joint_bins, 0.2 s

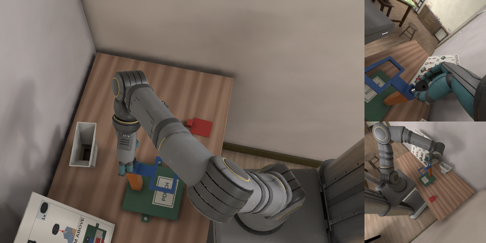R joints -28 35 -75 108 61 96 -142, 390 -93 265, 1 1 -100, 20 98 1, 28, tips 13 18 104, 18 57 105, 4 59 105. Torso joints 557. Base. Camera 297 197 1166, -4 -40 -91, -100 1 3

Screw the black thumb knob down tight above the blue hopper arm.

132 130 132 130 130 126 124 40 128 128 128 128 128 128 128 128 128 128 128 128 128
